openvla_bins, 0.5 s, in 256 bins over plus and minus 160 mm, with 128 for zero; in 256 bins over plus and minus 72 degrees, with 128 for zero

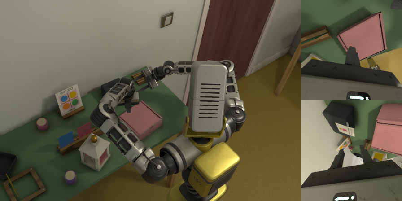R -78 -78 1913, -81 43 39, 49 87 5, 48. L -114 49 1841, 1 59 80, 100 -8 5, 0. Base. Camera 1592, 7 -64 -76

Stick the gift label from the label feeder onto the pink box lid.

110 112 127 125 119 136 118 146 102 128 130 98 81 0 128 128 128
